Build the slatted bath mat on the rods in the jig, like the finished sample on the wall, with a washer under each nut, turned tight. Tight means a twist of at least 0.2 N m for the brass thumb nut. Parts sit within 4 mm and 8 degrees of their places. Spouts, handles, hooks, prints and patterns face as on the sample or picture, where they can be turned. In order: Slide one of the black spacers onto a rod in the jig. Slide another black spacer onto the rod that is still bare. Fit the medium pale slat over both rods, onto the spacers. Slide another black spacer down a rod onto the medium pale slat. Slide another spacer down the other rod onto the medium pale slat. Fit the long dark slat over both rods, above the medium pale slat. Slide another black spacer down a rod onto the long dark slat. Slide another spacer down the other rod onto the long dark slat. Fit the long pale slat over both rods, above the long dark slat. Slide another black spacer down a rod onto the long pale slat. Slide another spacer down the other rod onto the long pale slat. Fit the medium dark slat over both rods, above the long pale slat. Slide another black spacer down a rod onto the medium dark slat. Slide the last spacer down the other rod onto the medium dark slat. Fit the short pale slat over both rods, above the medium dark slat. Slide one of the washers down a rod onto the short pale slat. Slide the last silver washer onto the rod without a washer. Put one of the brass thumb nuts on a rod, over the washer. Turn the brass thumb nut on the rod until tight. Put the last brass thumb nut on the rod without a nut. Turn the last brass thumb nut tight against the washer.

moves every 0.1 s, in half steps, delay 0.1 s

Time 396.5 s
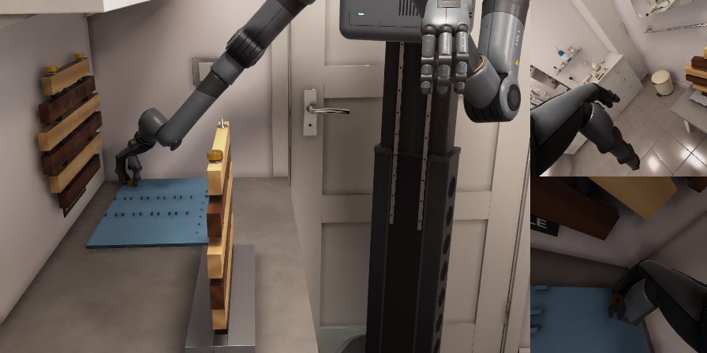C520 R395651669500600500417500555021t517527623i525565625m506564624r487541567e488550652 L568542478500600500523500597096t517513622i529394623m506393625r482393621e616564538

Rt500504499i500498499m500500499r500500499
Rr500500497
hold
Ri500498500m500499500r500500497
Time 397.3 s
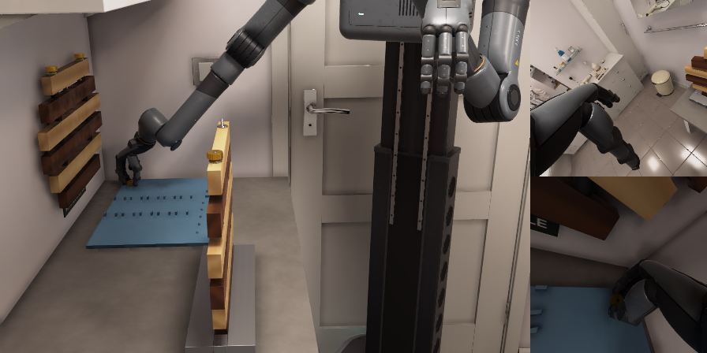C520 R395651669500600500417500555021t517527623i525564625m506564624r487541562e488550652 L568542478500600500523500597096t517513622i529394623m506393625r482393621e616564538

R500464498
R506446479500496500500m500498500r500501499
R514438455500490500500t501504499i500497499
R519452426498484500500t501505499m500498499e507460552
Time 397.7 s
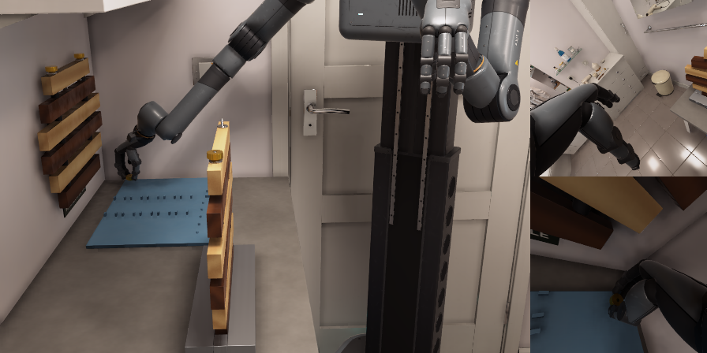C520 R395645667500600500416500554021t517527623i525564625m506564624r487541562e490545664 L568542478500600500523500597096t517513622i529394623m506393625r482393621e616564538

R523474405498480498500m500498499r500500499
R527484395500476498500
R527484397500474500500
R531480401500474500500
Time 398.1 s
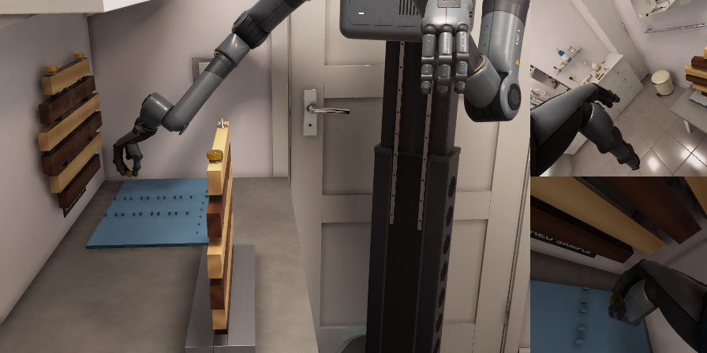C520 R401637648500600500409500541020t517527623i525564624m506564624r487541560e491539671 L568542478500600500523500597096t517513622i529394623m506393625r482393621e616564538

R535476402500474500500e495488507
R538472406498472498500
R540470408498470498500
R542468410500466500500
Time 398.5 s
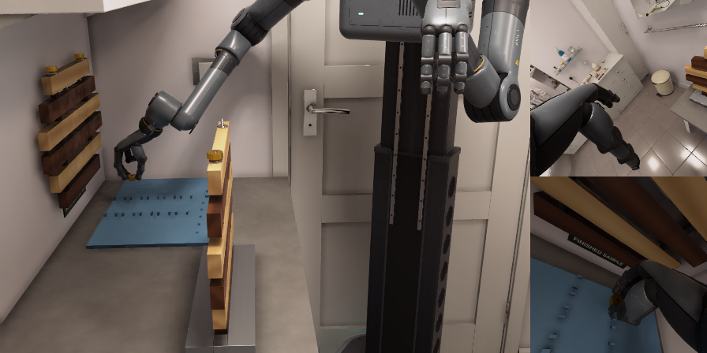C520 R408632626500600500402500521020t517527623i525564624m506564624r487541560e491537673 L568542478500600500523500597096t517513622i529394623m506393625r482393621e616564538

R544466410500464500500
R544464412500464498500e484478499
R546462411498464498500e480476498
R548460413498464500500
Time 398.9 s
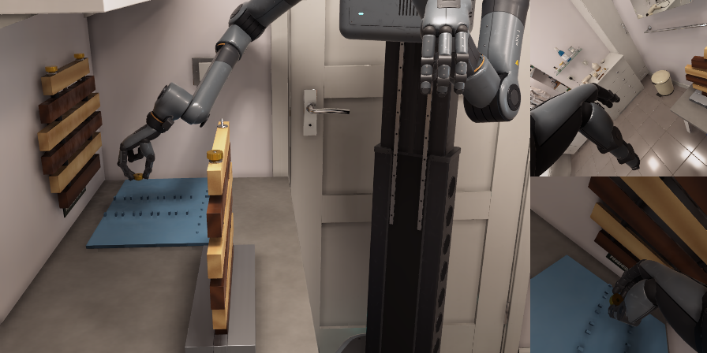C520 R418625606500600500400500495020t517527623i525564624m506564624r487541560e489534673 L568542478500600500523500597096t517513622i529394623m506393625r482393621e616564538

R550458415500464500500
R551454417500464498500
R551452419500466498500
R553448423500466500500e475474486
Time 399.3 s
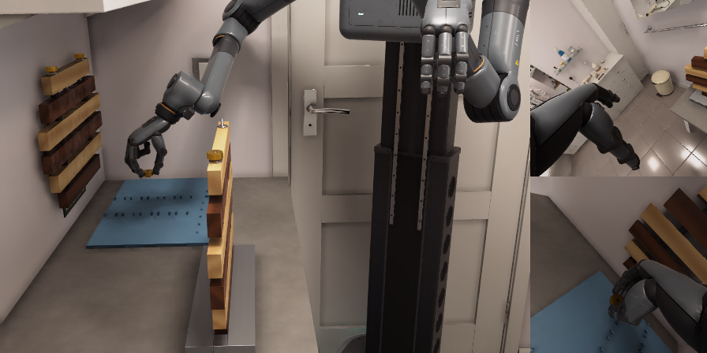C520 R429615588500600500405500467020t517527623i525564624m506564624r487541560e485530672 L568542478500600500523500597096t517513622i529394623m506393625r482393621e616564538

R556446427498464500500e475470486
R556444429498464498500
R558442432500464498500
R558438434500466500500
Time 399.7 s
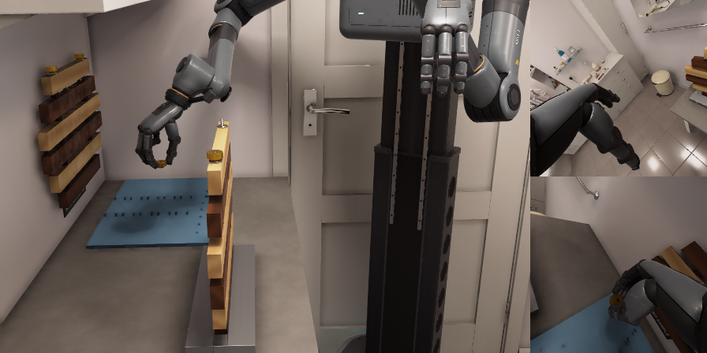C520 R442604571500600500418500443020t517527623i525564624m506564624r487541560e479525669 L568542478500600500523500597096t517513622i529394623m506393625r482393621e616564538

R558436436500466500500
R559434438500466498500
R559432442500468498500
R559432446500470500500
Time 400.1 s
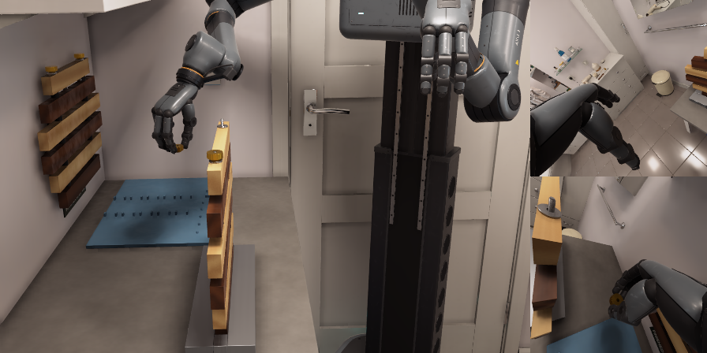C520 R455590557500600500435501424020t517527623i525564624m506564624r487541560e474519664 L568542478500600500523500597096t517513622i529394623m506393625r482393621e616564538

R561430446500472498500
R561430446500474498500
R561430446500474500500
R560434448500476500500
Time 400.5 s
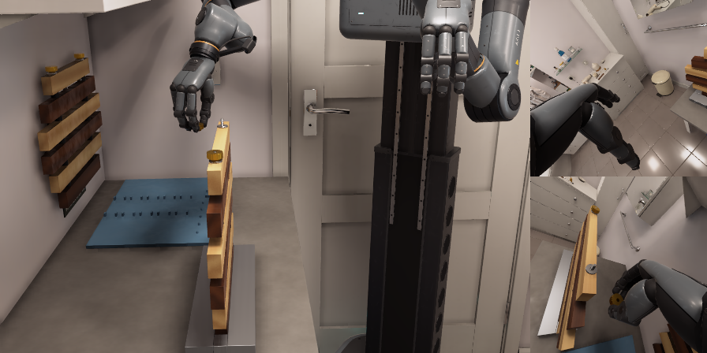C520 R468575545501600501454501411020t517527623i525564624m506564624r487541560e470516657 L568542478500600499523500597096t517513622i529394623m506393625r482393621e616564538

R554444453500480498500e483502451
R539472466498486498500e491506465
R522498480498492500500
R509508491
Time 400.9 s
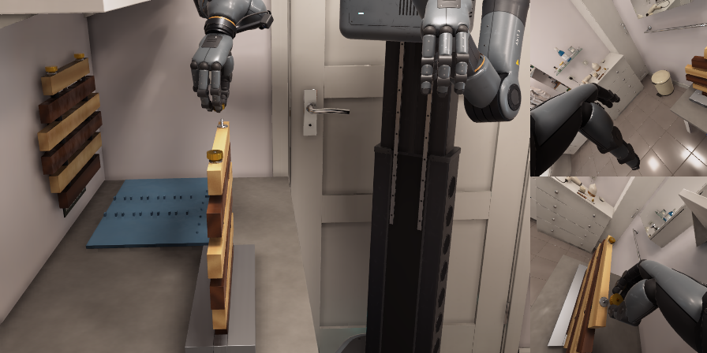C520 R480564535501600501468501405020t517527623i525564624m506564624r487541560e466517647 L568542478500600500523500597096t517513622i529394623m506393625r482393621e616564538

hold
hold
hold
hold
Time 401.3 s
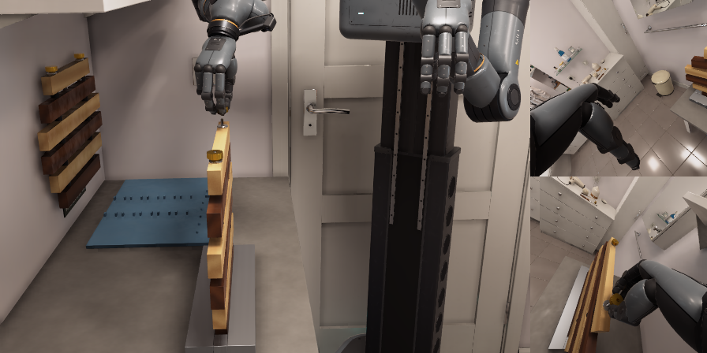C520 R481565534500600500469500405020t517527623i525564624m506564624r487541560e466519646 L568542478500600500523500597096t517513622i529394623m506393625r482393621e616564538

R502508500
R502516500502500498500
R500518502
R500514500500500500500
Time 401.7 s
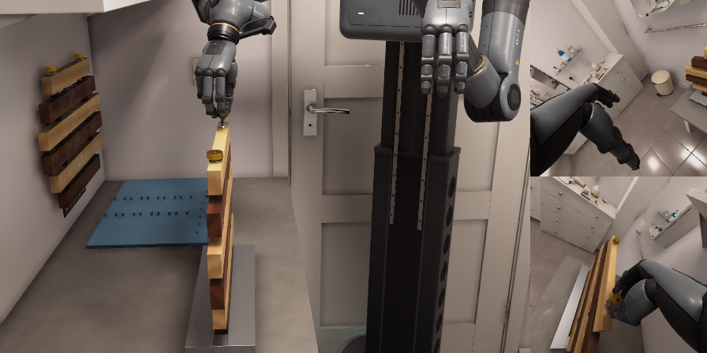C520 R481567534501600501469501405020t517527623i525564624m506564624r487541560e467520646 L568542478500600500523500597096t517513622i529394623m506393625r482393621e616564538

R500508500
R500502500
hold
hold
R500504500
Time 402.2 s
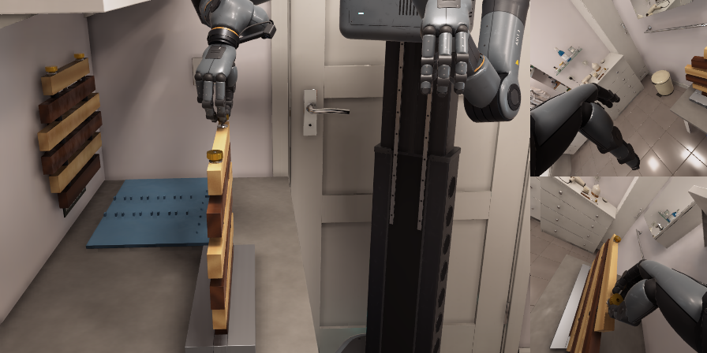C520 R481569534501600501469501405020t517527623i525564624m506564624r487541560e467521646 L568542478500600500523500597096t517513622i529394623m506393625r482393621e616564538

R500510500
hold
hold
hold
R500500500500522500500t500506499i500496499m500497499
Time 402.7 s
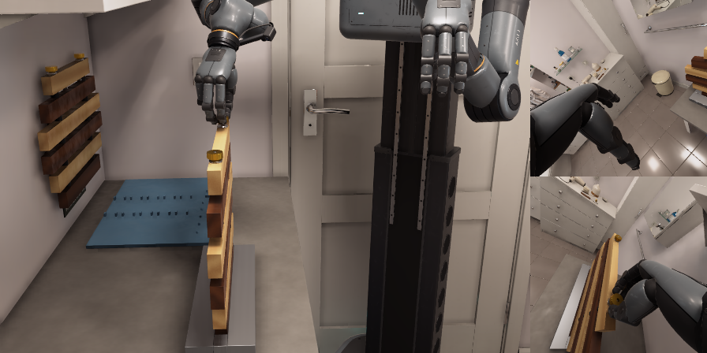C520 R481570534501600501469501405020t517527623i525564624m506563624r487541560e467521646 L568542478500600500523500597096t517513622i529394623m506393625r482393621e616564538

R500502500500546500500t501510498i500494499m500495498r500500499
R500502500500564500500t502512498i499493499r500501498
R500502500500576500500t502512497m500495498r500501498
R500502500502582502500i499493498r500501498
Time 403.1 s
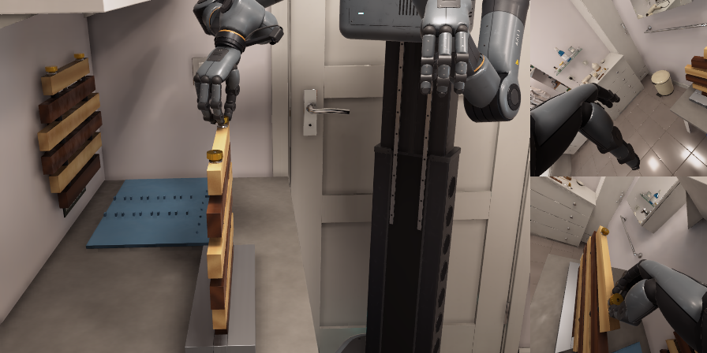C520 R481570534501600500442501418019t516528623i525564625m506563624r487542559e469528642 L568542478500600500523500597096t517513622i529394623m506393625r482393621e616564538

R500502500502582502500e521550424
R500502500502570500500r500500499
R500502502502554500500
R500502502502530500500
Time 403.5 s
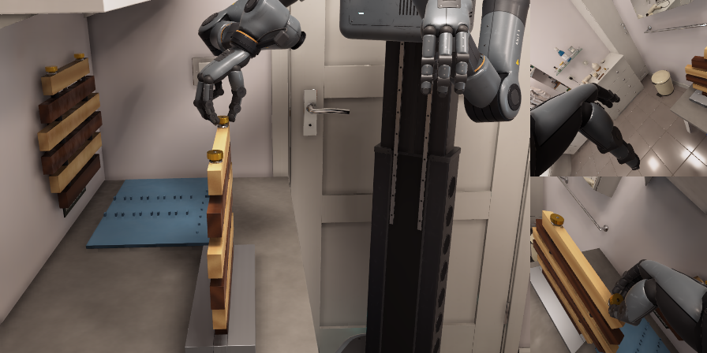C520 R480570534501600500407501464018t516528623i525563625m506563624r486543557e474539628 L568542478500600500523500597096t517513622i529394623m506393625r482393621e616564538

hold
hold
R500502502t502509498i500495498m500496498
R500502502500494500500t500503500i500498500m500499500
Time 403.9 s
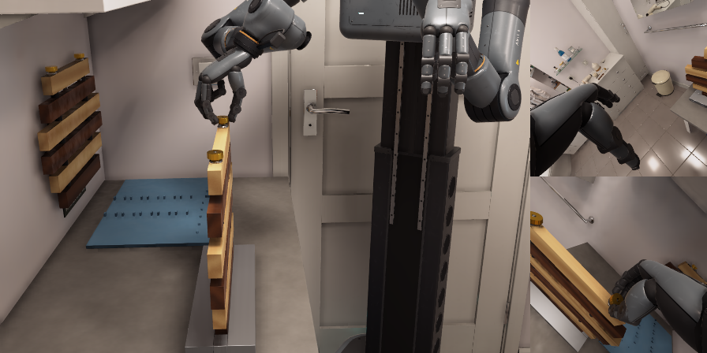C520 R480570534501600500403501477018t517528623i525564625m506563624r486542557e475542624 L568542478500600500523500597096t517513622i529394623m506393625r482393621e616564538

R500502502500470500500t500499500i500501500m500501500
R500502502500444500500t500499500i500501500m500502500
R500502502498418500500t500498500i500502500m500502500e471446577
R498500502498400500500t500498500i500502500m500503500
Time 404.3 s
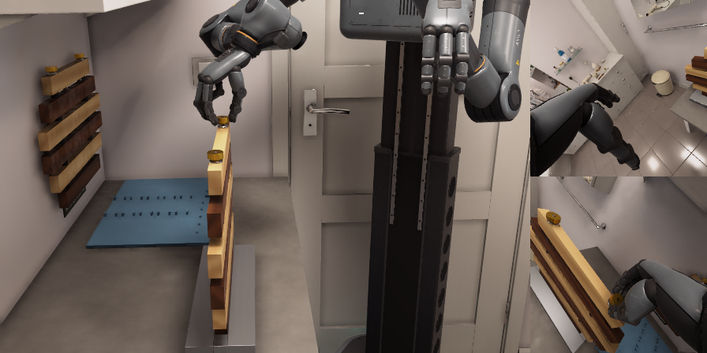C520 R480570534500600501410501456021t517527623i525565625m506564624r486542557e473538630 L568542478500600500523500597096t517513622i529394623m506393625r482393621e616564538

R500498502500394500500t500497500i500503500m500503500
R502496500498394500500t500503500i500496500m500498501r500498510
R500496498498410498500t500506500m500496501
R500496498498432498500i500499500
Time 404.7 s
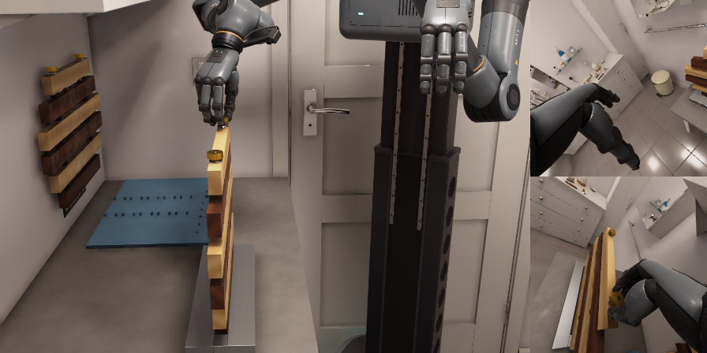C520 R481571535500600501467501406025t517525623i525567625m506567624r487541559e467522646 L568542478500600500523500597096t517513622i529394623m506393625r482393621e616564538

R500496500498462500500t500501500i500498499m500499499e492464503
R498496500498488500500t500505499i500495499m500497499r500500499
R500498500t501510497i499493498m500495497r500500497
R500498500500506498500m500495498
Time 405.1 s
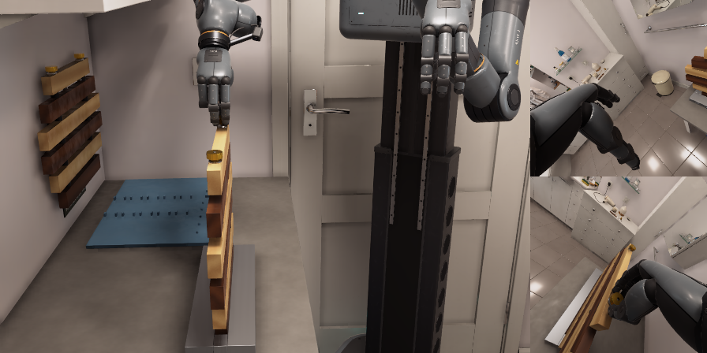C520 R480570535500600501499501400021t517527624i525565625m506564625r487540567e466514648 L568542478500600500523500597096t517513622i529394623m506393625r482393621e616564538

R500498500500528500500t500510497m500495498r500500497
R500498500500556500500r500500497
R502500500500582500500t501511497r500500497
R502500500500600500500t502512497i499494499m500494498r500500497
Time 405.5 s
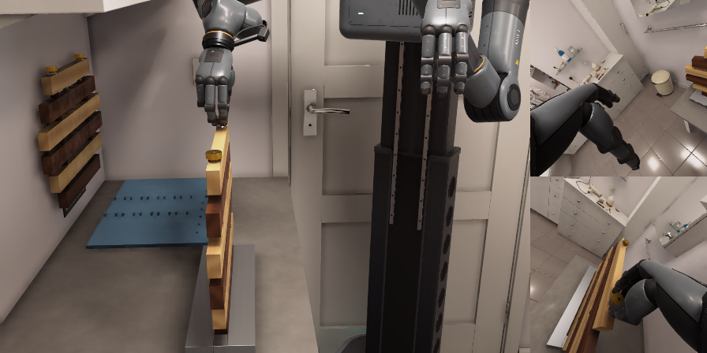C520 R480570534501600501477501403019t516528623i525563624m506564624r487541562e467519647 L568542478500600500523500597096t517513622i529394623m506393625r482393621e616564538

R502498500500606500500t502513497i499493499m500493498r500500497
R500500500502606500500e522568412
R500500500502590500500r500501498
R500500502502568502500t502510497i500495498m500495498
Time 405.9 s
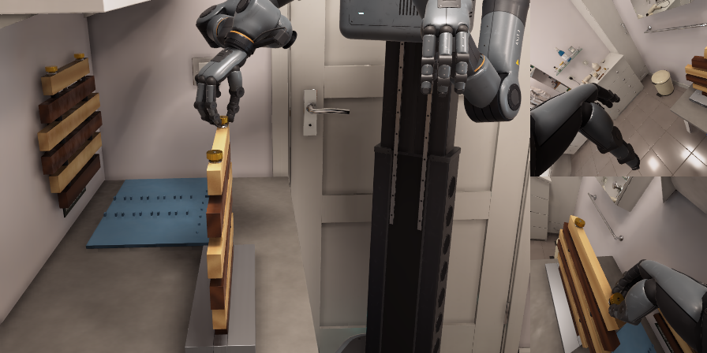C520 R480570534501600500415501447018t516529623i525563625m506564625r487541559e471536633 L568542478500600500523500597096t517513622i529394623m506393625r482393621e616564538

R500500502502538502500t501504499i500499499m500499499r500500501
R500500502502506500500t500500499i500501500m500501500
R500500502502472500500t500499500i500502500m500502500
R500500502500444500500t500499500i500502500m500502500
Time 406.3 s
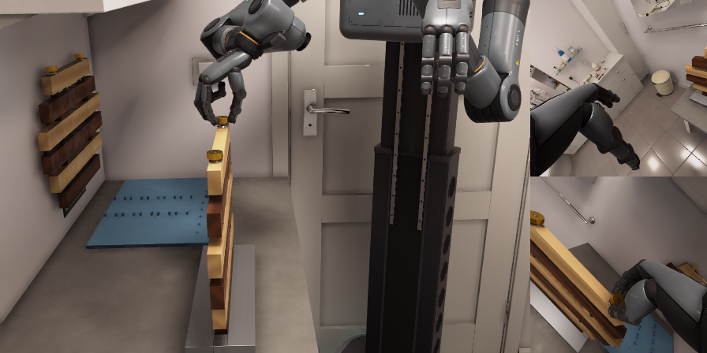C520 R480570534501600500403501475020t516527623i525564625m506565625r487541559e475541624 L568542478500600500523500597096t517513622i529394623m506393625r482393621e616564538

R500498502500418500500t500498500i500503500m500503500e471446577
R500498502500400500500t500496500i501506500m500505500r500500501
R500498502498392500500r500499504
R502498502498394498500t500504500i500496500m500496500r500499507
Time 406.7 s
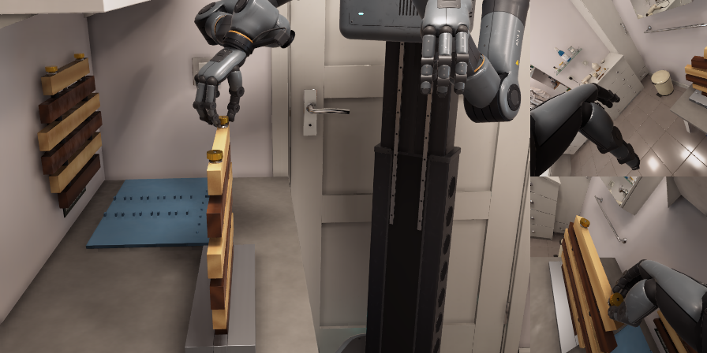C520 R480570534500600501432501427027t516525623i525568625m506568625r487541560e469530639 L568542478500600500523500597096t517513622i529394623m506393625r482393621e616564538

R500498500498410498500i499494500m500495500r500500506e483422536
R500496498498430500500i499494500m500495500
R500498498498460500500t500504500i500499499m500495500
Rt501499500m500495500
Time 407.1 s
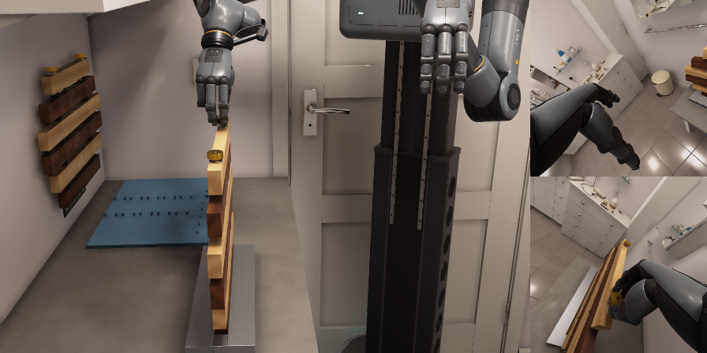C520 R480570535500600501493501400021t516528623i525566625m506565625r487540566e466515647 L568542478500600500523500597096t517513622i529394623m506393625r482393621e616564538

Rt501501500i500497500m500499500
R500500502500506500500t501507498i500494499m500498498r500500499
R500500502500530500500t500508498r500500497
R502500500500556498500t500508498m500497498
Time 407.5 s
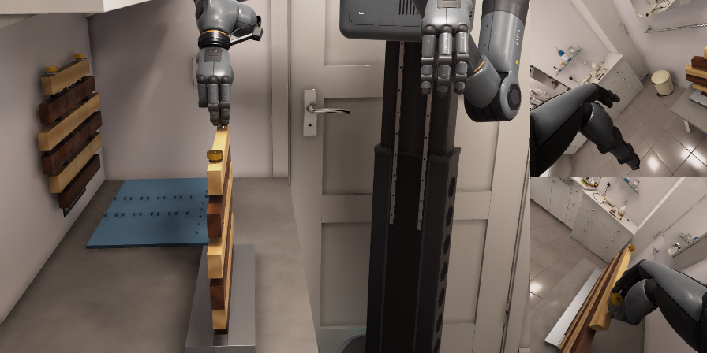C520 R480570535500600500497500400020t517528623i525565625m506563625r487540566e466514647 L568542478500600500523500597096t517513622i529394623m506393625r482393621e616564538

R502500500500580498500t501509498i500494499m500496499r500500497
R500500500500598500500t502510498r500500497
R500502500502608500500t502511497i499493498m500495498r500500497
R500502500502606500500t502511497i499492498r500500497e524572409
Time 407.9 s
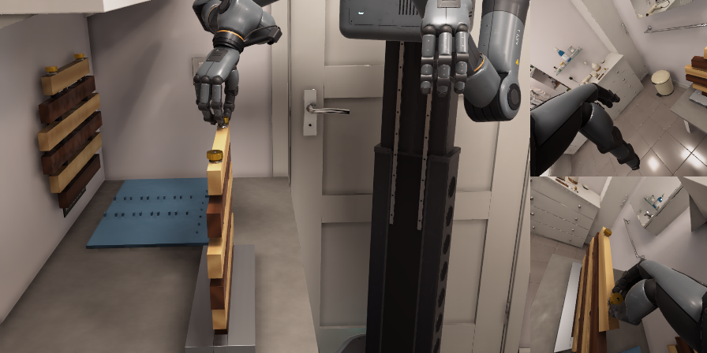C520 R480570534501600500443501418018t516529623i525565625m506563625r487541563e469527643 L568542478500600500523500597096t517513622i529394623m506393625r482393621e616564538

R502502500502590502500r500500497
R502500500502570502500
R502500500502538500500t502512497r500501498
R500500502502512500500
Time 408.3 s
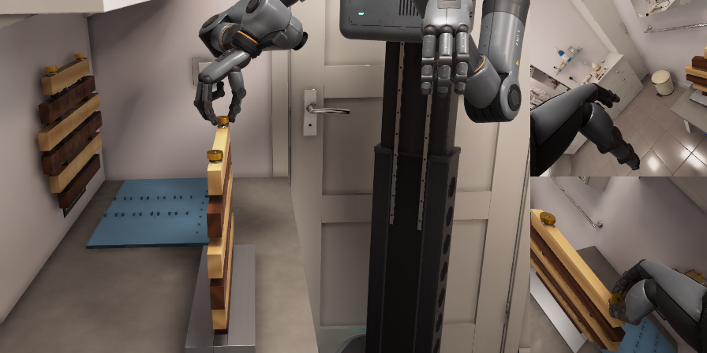C520 R480570534501600500404501472018t516529623i525564625m506563624r487541559e474540626 L568542478500600500523500597096t517513622i529394623m506393625r482393621e616564538

R500500502
Rr500501499
Rt502509498i500494498m500497499
Rt501503500i500498500m500499500
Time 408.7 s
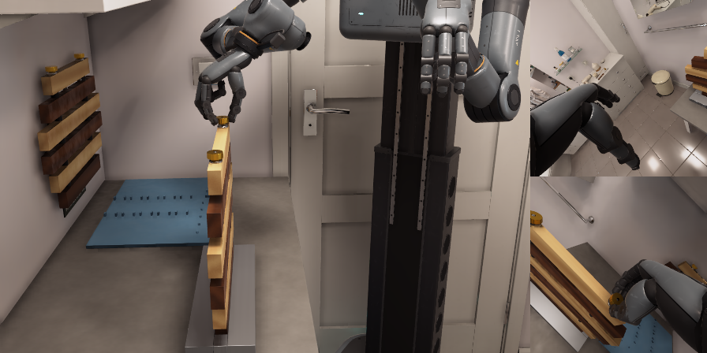C520 R480570534501600500403501477018t516529623i525564625m506563624r487542557e475541624 L568542478500600500523500597096t517513622i529394623m506393625r482393621e616564538

R500502502500494500500t500499500i500501500m500501500r500499501
R500502502500470500500t500499500i500501500m500501500
R500500500500444500500t500498500i500502500m500502500e477464552
R498500500500420500500t500498500i500502500m500503500
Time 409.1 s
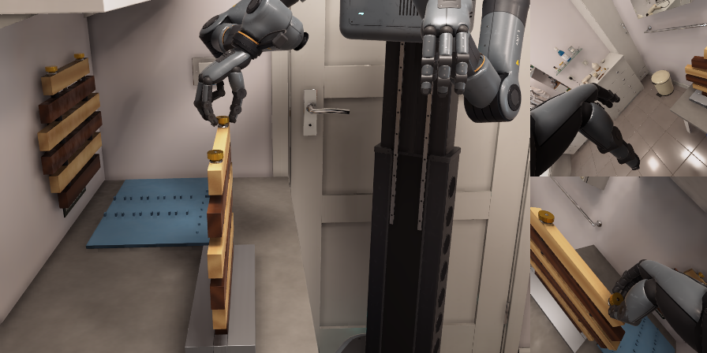C520 R480570534500600501408501462022t516527623i525566625m506564624r487541558e474540627 L568542478500600500523500597096t517513622i529394623m506393625r482393621e616564538

R498500502498400500500t500496500i500504500m500504500
R500498502498392500500e477420580
R502496502498394500500t501504500i499494499m500497500r500499509
R500496500498410498500t501506500
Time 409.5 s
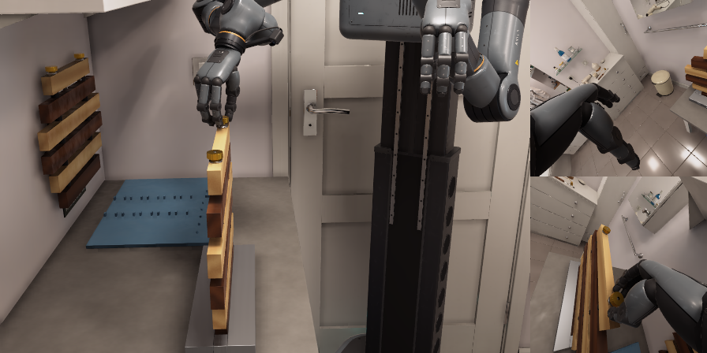C520 R481571535500600501458501409029t516523623i526569625m506568624r487541558e468526643 L568542478500600500523500597096t517513622i529394623m506393625r482393621e616564538

R498496498498432498500t501506500m500495500
R500498498498464500500t500505500i500500499m500502500
Rt500503499i500497499m500499499
Rt501508498i500496499m500497499r500500497
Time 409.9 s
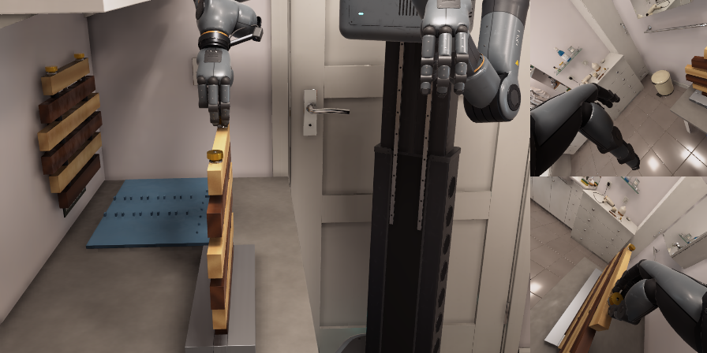C520 R480570535500600500498500400021t516527624i525565624m506565624r487540567e466514648 L568542478500600500523500597096t517513622i529394623m506393625r482393621e616564538

R500498500500506498500t501510497i499494499m500495499
R500500498500528498500t501508498m500497499r500500497
R500500498500554500500m500497499r500500497
R502500500502582500500t502509498r500500497
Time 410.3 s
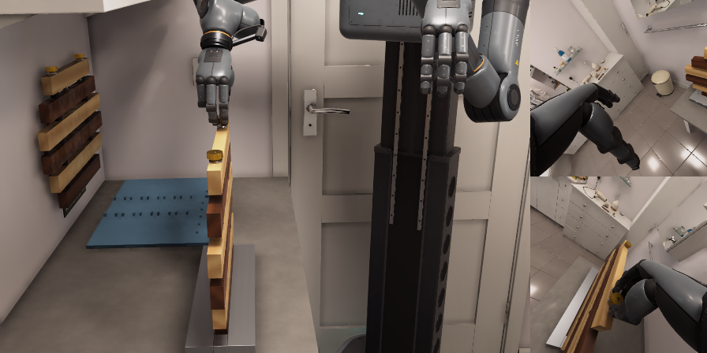C520 R480570535501600500484500401019t516528623i525564625m506563624r487540564e466516648 L568542478500600500523500597096t517513622i529394623m506393625r482393621e616564538

R502500500502600500500t502511498m500497499r500500497e516574450
R500500498500608500500t502512497i499494498m500496498r500500497
R500500498500606502500i499493498
R502500498502590502500r500501497
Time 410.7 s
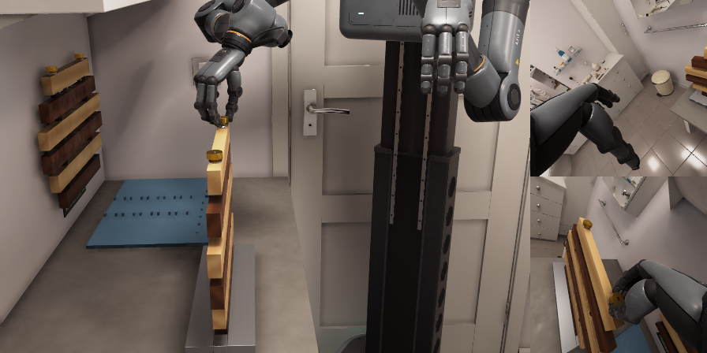C520 R480570534501600500421501439018t516529624i525564625m506563624r487540560e470531638 L568542478500600499523500597096t517513622i529394623m506393625r482393621e616564538

R502500500502570500500t502509498i500495499m500497499r500501499e522538430
R500500500500540500500t501503500i500498500m500499500r500500501
R500500500502508502500t500499500i500501500m500501500
R500500500502472502500t500499500m500501500
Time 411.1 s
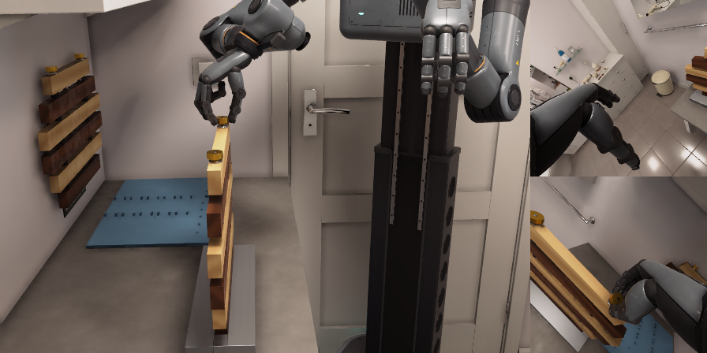C520 R480570534501600500403501476020t515528624i525565625m506564624r487541559e474540625 L568542478500600500523500597096t517513622i529394623m506393625r482393621e616564538

R500500500500444500500t500498500i500502500m500502500
R498500502498420500500t500498500i500503500m500503500
R498498502498400500500t500497500i500504500m500504500
R500498502500392500500e475416579
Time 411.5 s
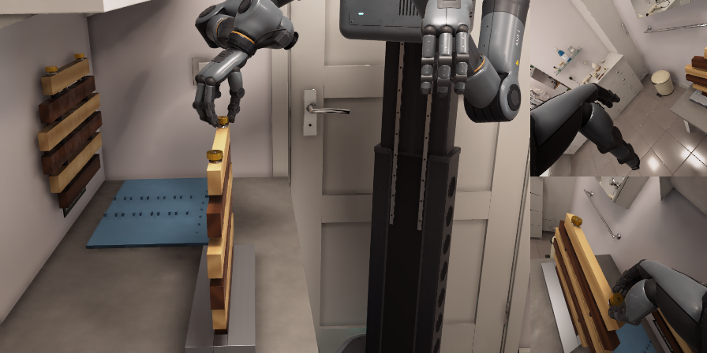C520 R480570534500600501425501434025t515526624i525568625m506566624r487541560e471534634 L568542478500600500523500597096t517513622i529394623m506393625r482393621e616564538

R502498502500394500500t501505500i500496500m500498501r500500507
R500498500498410498500t501507500m500496501
R498498498498432498500t501507500i499494500
R500498498498462500500t501503500i500500499m500494500r500500502
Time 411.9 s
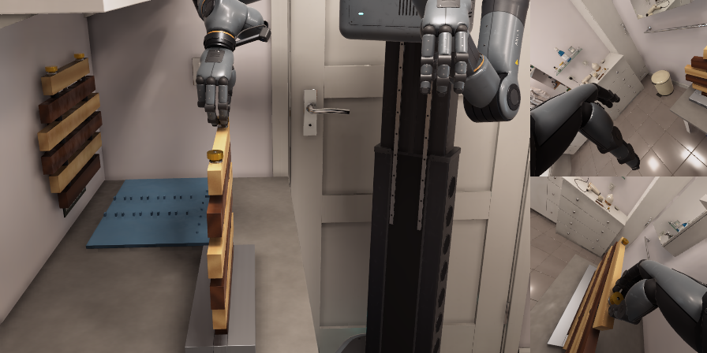C520 R480570535500600501488501401021t516529624i525567625m506566625r487540566e466517647 L568542478500600500523500597096t517513622i529394623m506393625r482393621e616564538

Rt501505499i500497499m500498499
R500498500t501510497i500496499m500497498r500500498
R500498500500506498500t500514496i499494499m500496498r500500497
R500498498500530498500m500495498r500500497
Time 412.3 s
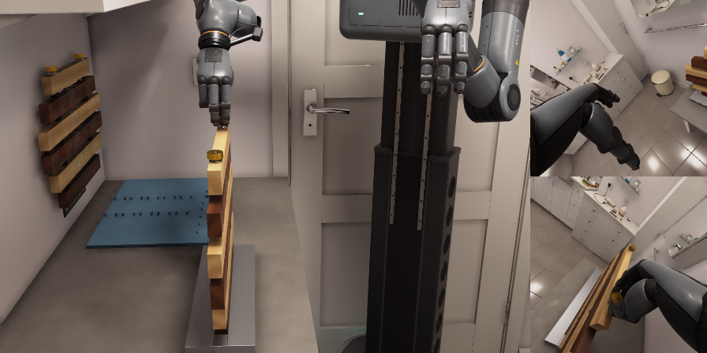C520 R480570535500600500498500400019t517529624i525565625m506565625r487540565e465514647 L568542478500600500523500597096t517513622i529394623m506393625r482393621e616564538

R500500498500556500500i499493498m500494497r500500497
R502500498500580500500t502513496m500493497r500500497
R502500498502600500500t503514496r500500497
R500500498502608500500r500500497e519578426
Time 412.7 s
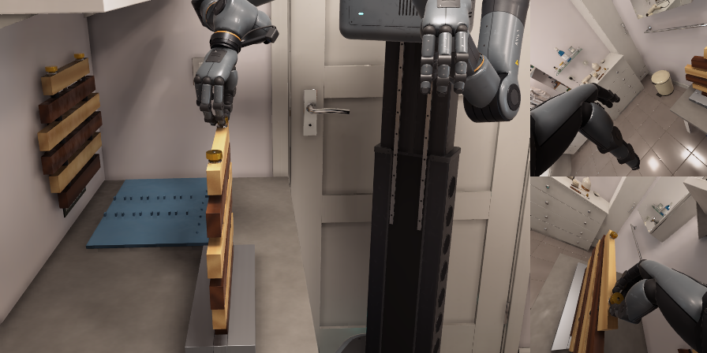C520 R481570535501600500452501412018t515530624i525564624m506564624r487540562e467522645 L568542478500600500523500597096t517513622i529394623m506393625r482393621e616564538

R500500498500606502500
R502500500500590502500r500501497
R502500500502570500500
R500500500502540500500
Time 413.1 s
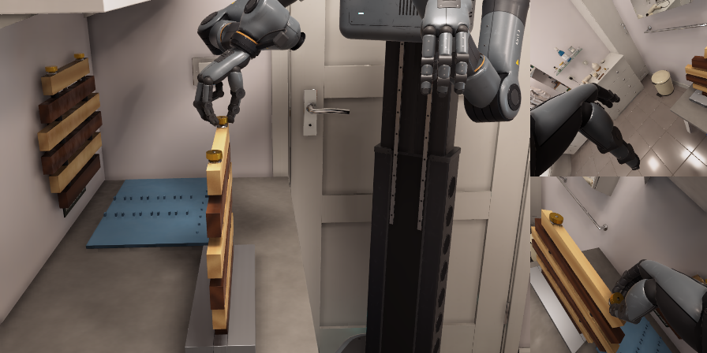C520 R480570534501600500406501466018t516530624i525564624m506564624r487541558e472538629 L568542478500600500523500597096t517513622i529394623m506393625r482393621e616564538

R500498502502514502500r500501499
hold
hold
hold
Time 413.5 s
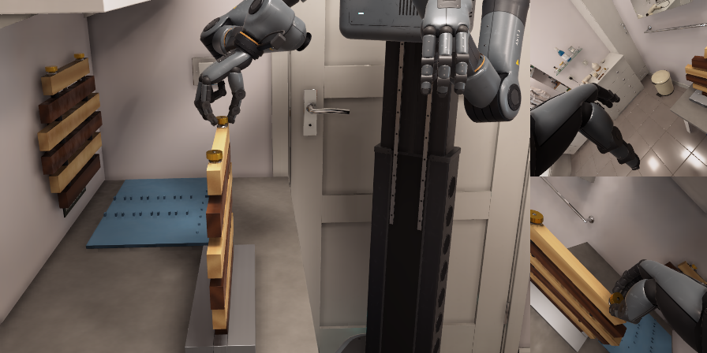C520 R480570534500600500403500477018t516530624i525565624m506564624r487542557e475541624 L568542478500600500523500597096t517513622i529394623m506393625r482393621e616564538

hold
R502500500t501508498i500496499m500496499
R500500500500494500500t500501500i500499500m500499500e493490507
R500500502500470500500t500499500i500501500m500501500e483476530
R500500502500444500500t500499500i500502500m500502500
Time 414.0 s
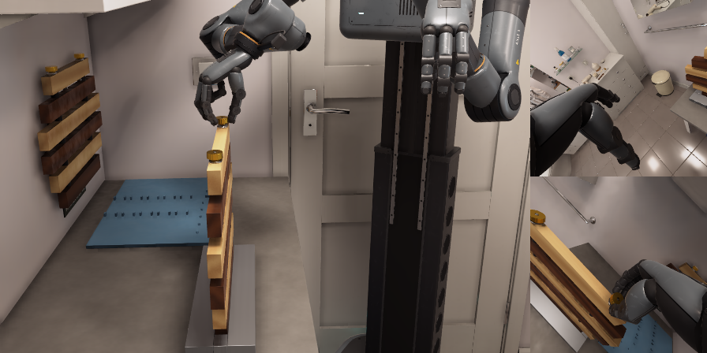C520 R480570534500600501404500472020t516529624i525565625m506565625r487542557e474540624 L568542478500600500523500597096t517513622i529394623m506393625r482393621e616564538

R500500502500420498500t500499500i500503500m500503500
R498498500498400498500t500498500i500503500m500503500
R500498502498392500500t500495500i500503500m500504500r500499503e475416581
R502498502498394500500t501502500i500497500m500496500r500498510
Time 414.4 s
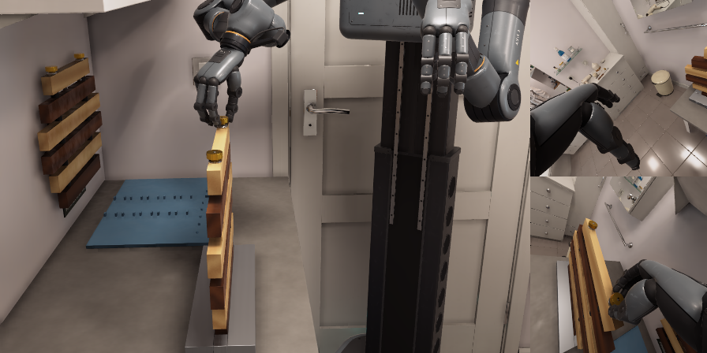C520 R480570534500600501440501420025t516526624i525568625m506568625r487542557e469530639 L568542478500600500523500597096t517513622i529394623m506393625r482393621e616564538

R500498500498410498500t501503500i500495500
R498498498498432498500t501502500m500494500
R500498498498462500500t500503499i500499499m500499499
Rt500508498i500498499m500498499r500500499
